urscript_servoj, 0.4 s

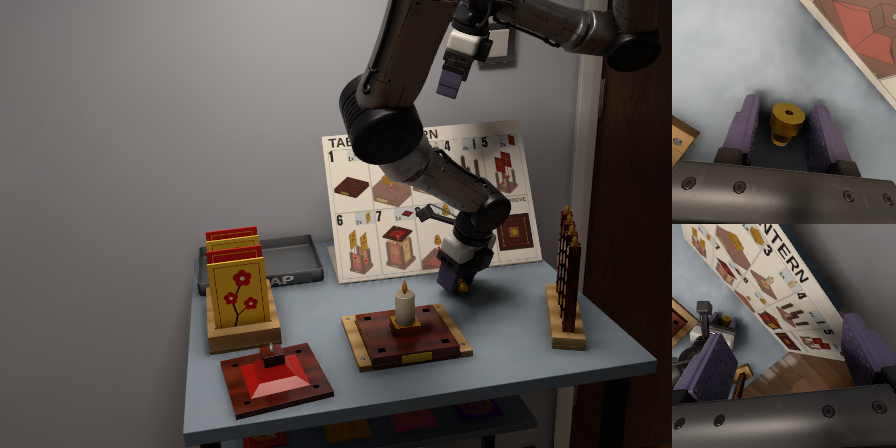R joints 11 44 -33 138 -151 102 32, 363 -240 369, 34 -3 -94, 32 -94 14, 94. L joints 36 -7 -121 62 18 -58 -77, 276 -105 26, 34 -6 -94, -18 -98 0, 42. Torso joints 620. Base. Camera -301 895 593, 61 -70 -36, -77 -64 -6
servoj([0.1853, 0.7685, -0.5711, 2.4073, -2.6374, 1.7800, 0.5523]) # right
rq_move(0) # right
servoj([0.6268, -0.1232, -2.1033, 1.0872, 0.3213, -1.0150, -1.3383]) # left
rq_move(141) # left
set_torso([0.620])
set_base([0.000, 0.000, 0.0000])

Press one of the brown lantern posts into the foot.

servoj([0.7330, -0.0371, -2.1058, 1.4589, 0.3329, -1.2157, -1.3476]) # left
rq_move(139) # left
set_base([0.000, 0.000, 0.0001])
